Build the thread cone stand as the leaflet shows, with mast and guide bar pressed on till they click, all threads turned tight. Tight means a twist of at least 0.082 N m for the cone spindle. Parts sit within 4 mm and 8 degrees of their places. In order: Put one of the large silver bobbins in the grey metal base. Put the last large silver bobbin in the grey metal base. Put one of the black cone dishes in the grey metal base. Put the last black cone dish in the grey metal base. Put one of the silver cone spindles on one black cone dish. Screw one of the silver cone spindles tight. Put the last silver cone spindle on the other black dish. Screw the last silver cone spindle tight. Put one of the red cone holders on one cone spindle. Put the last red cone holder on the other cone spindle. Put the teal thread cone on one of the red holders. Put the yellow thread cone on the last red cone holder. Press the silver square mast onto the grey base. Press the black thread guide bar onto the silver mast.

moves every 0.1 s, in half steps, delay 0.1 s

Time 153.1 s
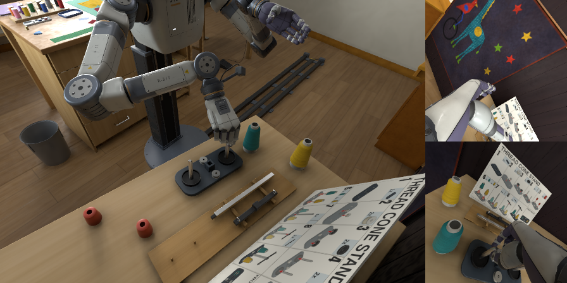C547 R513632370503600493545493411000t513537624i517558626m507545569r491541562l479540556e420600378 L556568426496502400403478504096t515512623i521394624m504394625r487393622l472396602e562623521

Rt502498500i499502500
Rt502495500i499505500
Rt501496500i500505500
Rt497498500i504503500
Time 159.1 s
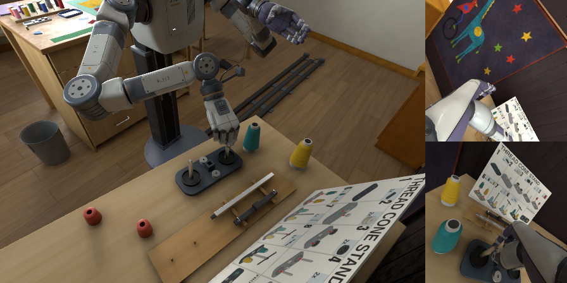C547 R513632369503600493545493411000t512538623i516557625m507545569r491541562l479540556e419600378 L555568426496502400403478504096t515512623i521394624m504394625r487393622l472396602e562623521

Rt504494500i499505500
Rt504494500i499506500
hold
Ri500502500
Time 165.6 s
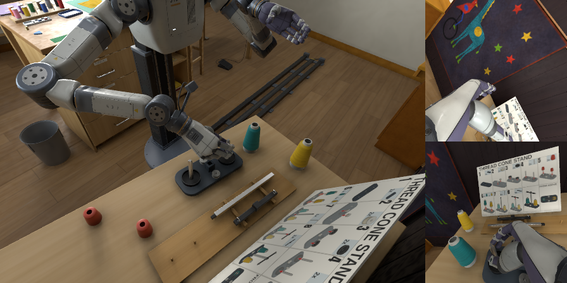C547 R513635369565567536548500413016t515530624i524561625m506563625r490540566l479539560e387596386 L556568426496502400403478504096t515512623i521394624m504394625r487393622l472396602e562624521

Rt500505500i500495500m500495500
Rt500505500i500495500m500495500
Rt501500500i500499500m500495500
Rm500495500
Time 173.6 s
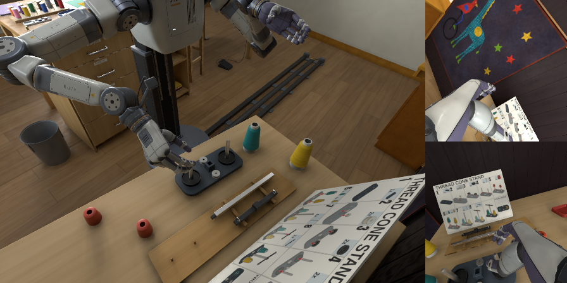C547 R485625349573567512516500401038t515520625i524573626m506573625r490540566l479539560e368584396 L556568426496502400403478504096t515512623i521394624m504394625r487393622l472396602e562624521

R498552501i500494500m500495500
R500542502t501504499m500498500e504512499
R500524500t500501500m500498500e502510500
Re500502500
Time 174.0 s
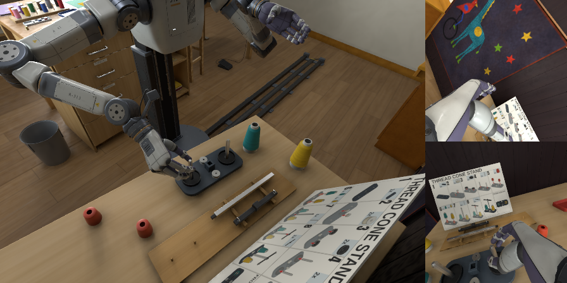C547 R485634349573567512516500401024t515528624i524566626m506568625r490540566l479539560e369586395 L556568426496502400403478504096t515512623i521394624m504394625r487393622l472396602e562623521

Rt500499500
hold
hold
Rt500505500i500494500m500495500
hold
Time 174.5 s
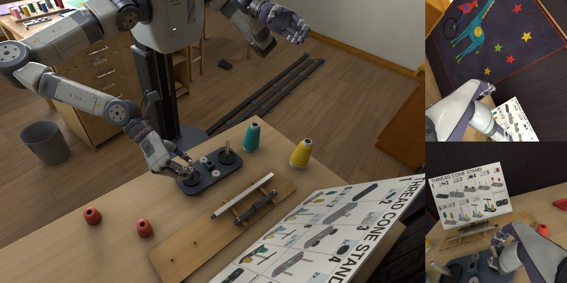C547 R485634349573567512516500401024t515527624i524566626m506566625r490540566l479539560e369587395 L556568426496502400403478504096t515512623i521394624m504394625r487393622l472396602e562623521

Rt500505500i500494500m500495500
Rt500505500i500494500m500495500
Rt500505500i500494500m500495500
Rt500505500i500493500m500495500
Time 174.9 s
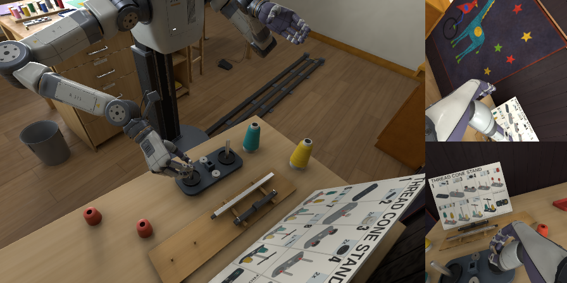C547 R485634349573567512516500401010t515534625i524558626m506559625r490540566l479539560e369587395 L556568426496502400403478504096t515512623i521394624m504394625r487393622l472396602e562623521

R500502500t500500499i500498499m500495500
Rm500495500
Rt502518494i497489496m499494496r500500499l500501499
Rt504533486i496482493m499488492r500500497l501500497
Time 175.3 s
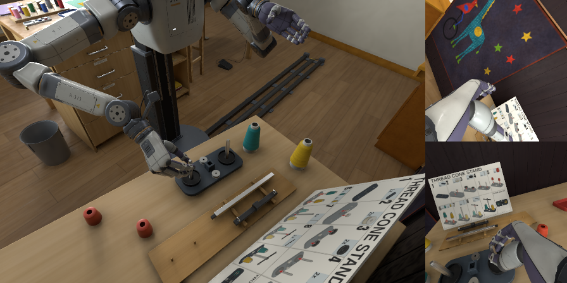C547 R485634349573567512516500401007t515534624i524556626m506555626r490540566l479539560e369587395 L556568426496502400403478504096t515512623i521394624m504394625r487393622l472396602e562623521

Rt505538481i495479491m499485490l501500497
Rr500500497l501501497
Rm500483490r500500497l501501497
Rt506540478i494477489m502482489r500500497
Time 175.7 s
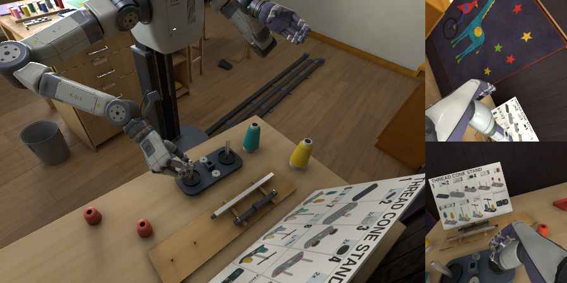C547 R485634349573567512516500401003t514537624i524554626m502555624r490540562l479540556e369587395 L556568426496502400403478504096t515512623i521394624m504394625r487393622l472396602e562623521

Rt506541477r500500497l500500498
Ri494476488m501481489r500501497l500500498
Rl500500498
R500500500500502498500
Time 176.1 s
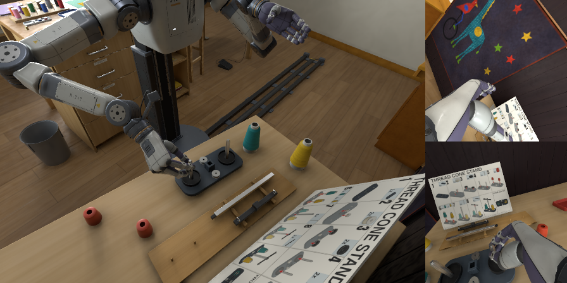C547 R485634349573567511516500401003t515537624i524555626m505555625r490540558l479540553e369587396 L556568426496502400403478504096t515512623i521394624m504394625r487393622l472396602e562623521

R498502501500516498500t506540477r499501498l500501499
R499502504500530500500
R499502504502540500500
R499502504502542500500t506539478m499480488r500502499l500501499
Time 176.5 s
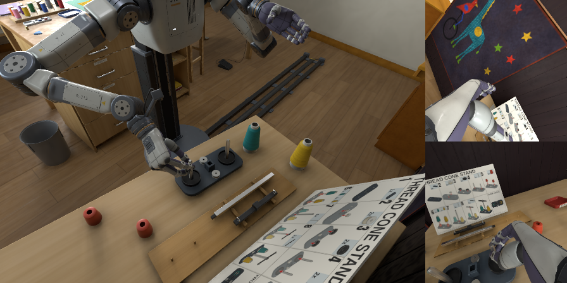C547 R485634350574567502502500400003t514538624i524555626m505556625r490541557l478541552e369595398 L556568426496502400403478504096t515512623i521394624m504394625r487393622l472396602e562623521

R499502504500542500500e533580518
R499502504500542500500
R501502504500542498500
R501502504500542498500t508538479i493475487m497479487
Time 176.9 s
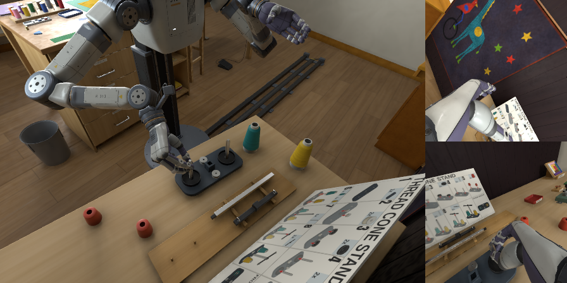C547 R485634350572567481474500404002t512539623i524555626m507556626r490543556l478542551e376612402 L556568426496502400403478504096t515512623i521394624m504394625r487393622l472396602e562623521

R501502502500542500500
R501502502500542500500e569556505
R501502502500542500500t510537479i492475487m498479486
R501502502498542500500
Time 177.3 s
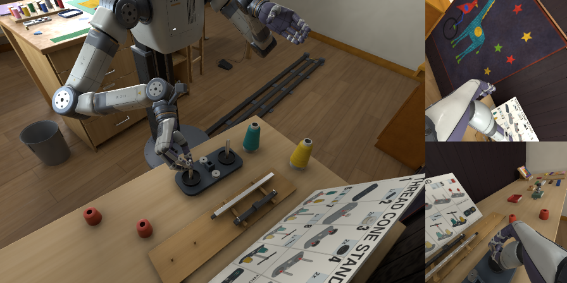C547 R485634350563567461447501415001t511539623i526555626m507556626r490543556l478542551e388625404 L556568426496502400403478504096t515512623i521394624m504394625r487393622l472396602e562623521

R503502503500542500500
R501502502500540500500t512536480m499478486
R500502500500528500500
hold
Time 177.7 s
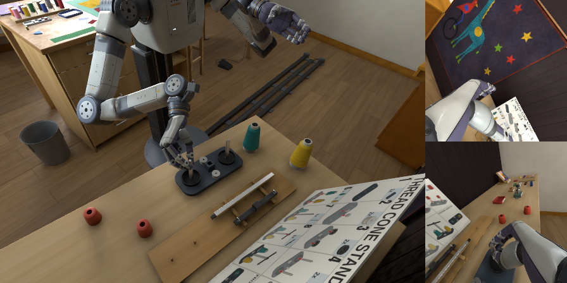C547 R486634351551567446426501432001t510540622i525555626m506557626r490543556l478542551e403634405 L556568426496502400403478504096t515512623i521394624m504394625r487393622l472396602e562623521

Rt514535481i493473486m499477485
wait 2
Rt508519492i496486494m500488493
R499500498t501500500i501500500m501500500
Rt500498500i500502500m500502500
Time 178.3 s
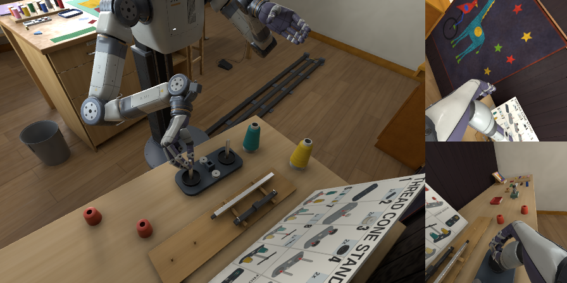C547 R486634351549567445425501434001t510540622i524556627m506557626r490543556l478542551e406635406 L556568426496502400403478504096t515512623i521394624m504394625r487393622l472396602e562623521

Rt500496500i500503500m499505500
Rt501490500i501511499m499511500r500499502l500499501
Rt504483501i499517499m500513500r500497503l501497503
Rt505485501i499512499r500498506l501498505
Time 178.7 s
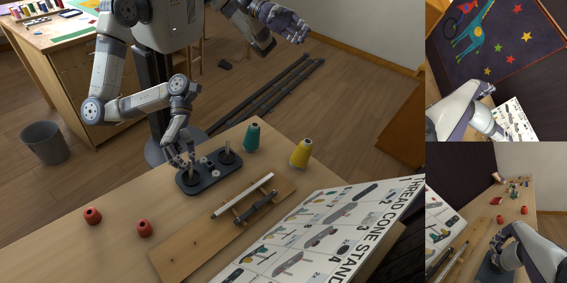C547 R485634350549567444425501434012t510534623i525561627m506562626r490543556l478541551e406635406 L556568426496502400403478504096t515512623i521394624m504394625r487393622l472396602e562623521

Rt503494501i499504499r500499504
Rl500500502
Rt501492501i500509500m500510500r500500502l500500502
R498500501t501488500i500513500m500513499e495494495
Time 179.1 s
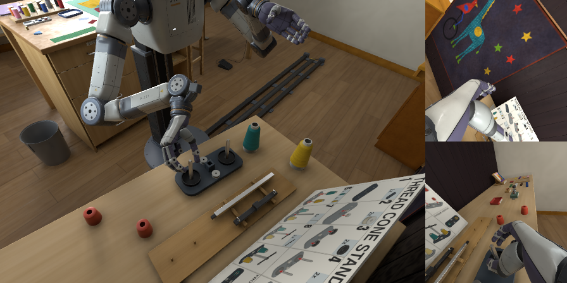C547 R485634350549567444425501434035t514521624i524572625m506572626r490541562l479539556e406635406 L556568426496502400403478504096t515512623i521394624m504394625r487393622l472396602e562623521

R495494505m500510500r500500502
R488484514r500500502l501500502
R476472521t500498500r500500502
R461464525r500500502l500500502
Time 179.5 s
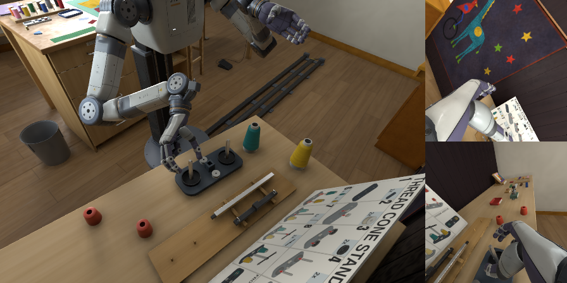C547 R484633351549567444425501434059t515510624i524584625m506584626r490540564l479539558e405634405 L556568426496502400403478504096t515512623i521394624m504394625r487393622l472396602e562623521

R444468511l500500501
R426490482e420470507
R410508455498502500500e400458514
R403516441e393454525
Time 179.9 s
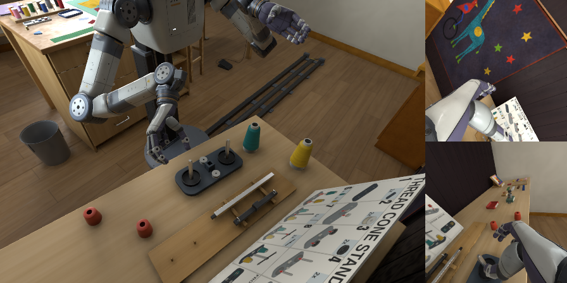C547 R472628352549567444425501434060t515509624i524584625m506584626r490540566l479539559e390629407 L556568426496502400403478504096t515512623i521394624m504394625r487393622l472396602e562624521

R404520437498502500500e405458534
R408520438498502500500e419462538
R407522436e430468542
R405520435498502500500e442476543
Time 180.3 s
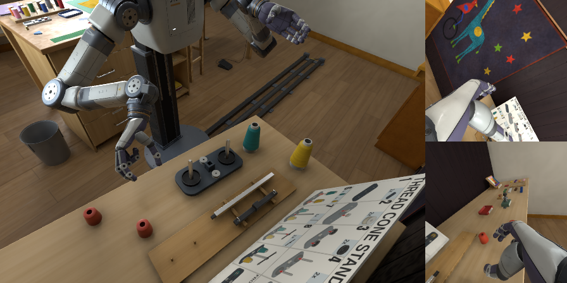C547 R455631341549566443424500435060t515509624i524584625m506584626r490540566l479539560e376622412 L556568426496502400403478504096t515512623i521394624m504394625r487393622l472396602e562623521

R404520437498502500500e452482544
R408520440498504500500e464488538
R415518444e472490532
R428516451498502500500e480492524
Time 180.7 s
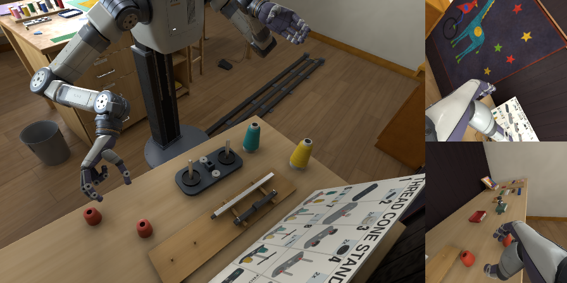C547 R436635328549565442423500436060t515509624i524584625m506584626r490540566l479539559e365618420 L555568426496502400403478504096t515512623i521394624m504394625r487393622l472396602e562623521

R443514463498502500500e486494517
R459510473e491496510
R475506484
hold
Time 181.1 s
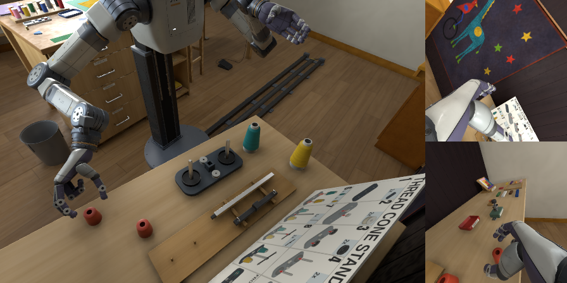C547 R424638320548564441423500437060t515509624i524584625m506584626r490540566l479539560e362617424 L556568426496502400403478504096t515512623i521394624m504394625r487393622l472396602e562623521

hold
R500500500
hold
Rt500505500i500495500m500495500
R500512500
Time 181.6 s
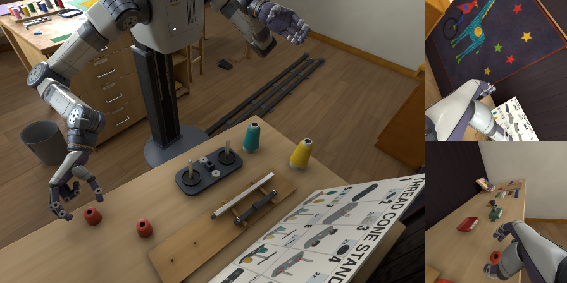C547 R422638319548564441423500437060t515509624i524584625m506584626r490540566l479539559e362616424 L556568426496502400403478504096t515512623i521394624m504394625r487393622l472396602e562623521

R500528500t500505500i500495500m500495499
R500540500t500504500i500495500m500494499
R502540500t500504500i500495500e506514508
R501536502t500504500i500495500m500496500e504510507
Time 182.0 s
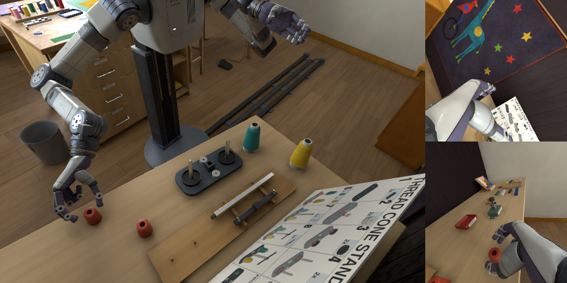C547 R422644319548564441422500437046t515516624i524577625m506576625r490540566l479539560e363619425 L556568426496502400403478504096t515512623i521394624m504394625r487393622l472396602e562623521

R500526502t500504500i500495500m500496500e503508505
R500516502t500504500i500495500m500496500e503506505
Rt500504500i500495500m500496500e501504502
Rt500504500i500495500m500496500
